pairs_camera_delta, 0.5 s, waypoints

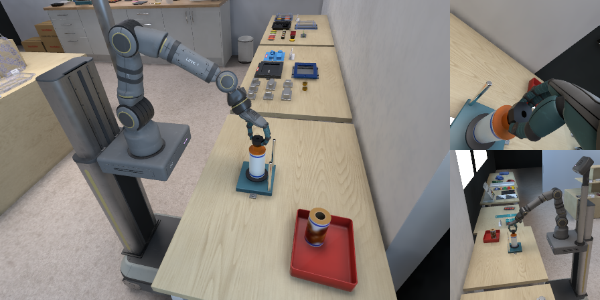R 110 -37 862, 6 77 64, 83 32 -46, 32, tips 12 18 104, 19 62 105, 3 62 106. Base. Camera 708, -6 -78 -63

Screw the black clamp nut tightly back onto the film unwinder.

position x=+1 y=+2 z=-2 rotation rx=+2.6 ry=+47.2 rz=+38.4 grip=-15 thumb thumb_x=+4 thumb_y=+31 thumb_z=-12 index index_x=-2 index_y=-22 index_z=-7 middle middle_x=+1 middle_y=-14 middle_z=-4 | base forward=+0 left=+0 turn_left=+0.0
